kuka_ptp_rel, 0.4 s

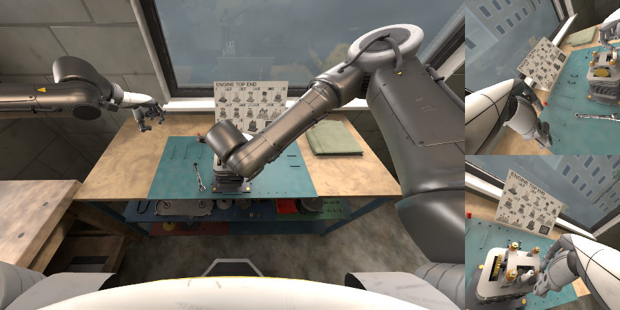R joints 97 33 -100 136 62 -100 156, 495 -28 215, 4 -1 -100, 86 -51 4, 0, tips 18 37 122, 21 59 121, 7 48 68, -11 46 60. L joints 85 89 -90 129 77 -39 31, 580 287 297, 0 0 -100, -81 58 0, 14, tips 16 -30 123, 18 -72 124, 7 -47 80, -11 -44 71. Torso joints 824. Base. Head 0 50. Camera 131 2 668, 64 0 -77, 0 -100 0

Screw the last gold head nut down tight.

R: PTP_REL {A1 -0.06, A2 0.12, A3 -0.06, A4 0.19, A5 -0.10, A6 -0.02, A7 0.09}
R: GRIP(10.8)
R: SET_thumb({thumb_x -2.0, thumb_y -13.1, thumb_z 2.9})
R: SET_index({index_x -3.3, index_y 17.3, index_z 4.0})
R: SET_middle({middle_x -0.9, middle_y -1.0, middle_z 10.4})
R: SET_ring({ring_x 0.0, ring_y -2.2, ring_z 7.4})
L: PTP_REL {A1 0.02, A2 -0.07, A3 0.01, A4 0.01, A5 -0.08, A6 -0.06, A7 0.11}
L: GRIP(12.9)
